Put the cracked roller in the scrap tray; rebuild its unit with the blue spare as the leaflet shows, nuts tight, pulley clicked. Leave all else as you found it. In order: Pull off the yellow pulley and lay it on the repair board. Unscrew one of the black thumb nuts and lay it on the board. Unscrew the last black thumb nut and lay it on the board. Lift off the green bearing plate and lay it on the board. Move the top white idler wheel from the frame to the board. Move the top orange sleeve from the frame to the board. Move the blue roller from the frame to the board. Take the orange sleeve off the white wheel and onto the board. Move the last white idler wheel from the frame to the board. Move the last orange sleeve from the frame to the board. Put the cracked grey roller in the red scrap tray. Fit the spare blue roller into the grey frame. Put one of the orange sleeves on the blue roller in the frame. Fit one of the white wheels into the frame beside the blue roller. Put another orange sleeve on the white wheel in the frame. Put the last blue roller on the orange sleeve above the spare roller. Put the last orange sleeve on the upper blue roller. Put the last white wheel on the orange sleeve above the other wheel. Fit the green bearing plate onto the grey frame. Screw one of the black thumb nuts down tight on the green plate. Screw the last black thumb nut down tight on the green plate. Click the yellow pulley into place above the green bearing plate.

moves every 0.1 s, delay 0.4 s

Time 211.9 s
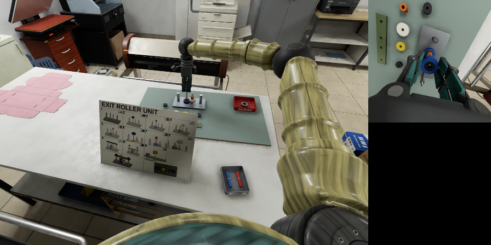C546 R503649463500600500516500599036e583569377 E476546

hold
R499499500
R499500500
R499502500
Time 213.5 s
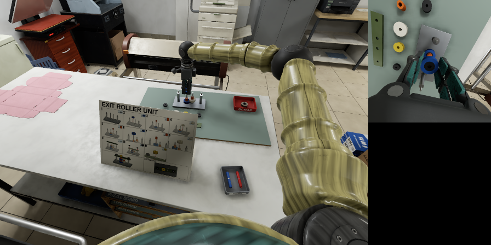C546 R503654463500600500516500599036e583570377 E476546

R500514499
R500509499
hold
R499500500
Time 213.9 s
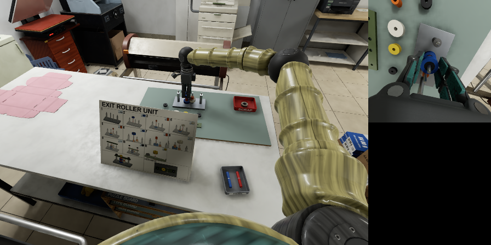C546 R503662463500600500516500599036e582573377 E476546

hold
hold
R499500499500500500515
hold
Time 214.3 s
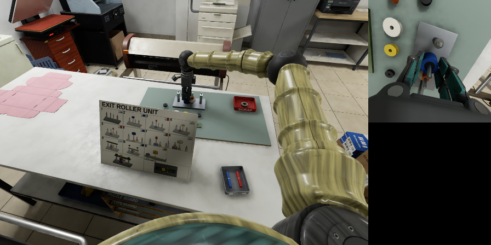C546 R503665463500600500516500599036e581575378 E476546

hold
hold
R500497500
R500489500
R500478499
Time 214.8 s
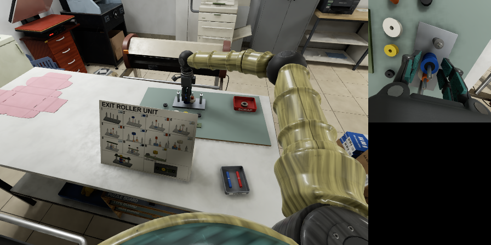C546 R503665463500600500516500599051e581575378 E476546

R499468499
R497463498
R486471489
R474485479
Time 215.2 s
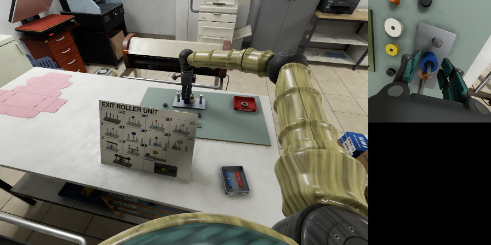C546 R503662463500600500516500599051e581574377 E476546

R466495473
R462498471e490497502
R461499469500500500500e486499504
R461501469e484498504
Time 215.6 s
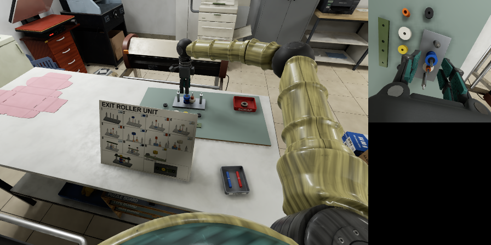C546 R499649460500600500516500599051e582568377 E476546

R464509472e484502504
R469520476e485509504
R483531486
R495536495
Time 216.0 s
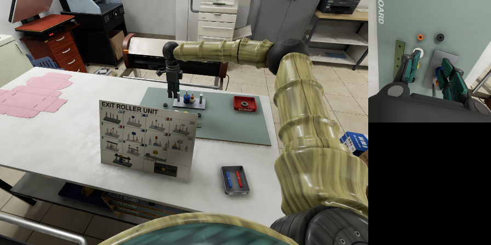C546 R482648448500600500516500599051e578566378 E476546

R500529500
R500518500
R500509499
R499504499
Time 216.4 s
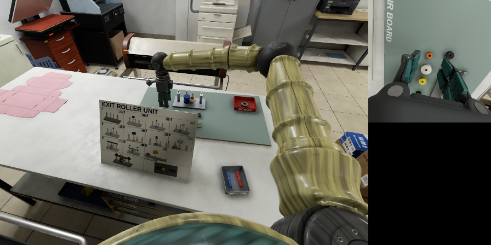C546 R472658440501600500516500599051e572569380 E476546

hold
hold
hold
hold
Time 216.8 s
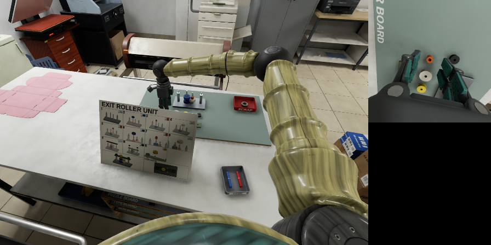C546 R472666440500600500516500599051e570573380 E476546

R500507500
R500514500
R500517500
R500516500
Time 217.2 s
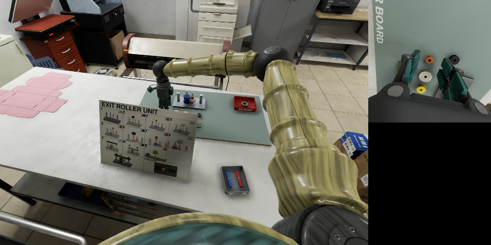C546 R472666440500600500516500599051e570573380 E476546

R500512500
R499508499
R499504499
hold
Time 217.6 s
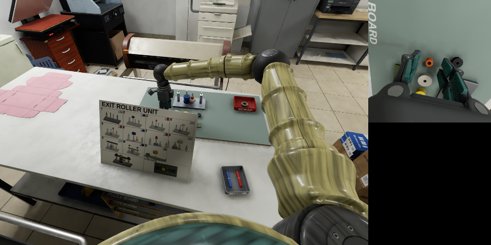C546 R472672440500600500516500599051e569575380 E476546

hold
hold
R500500499500500500460
R500500499500500500460
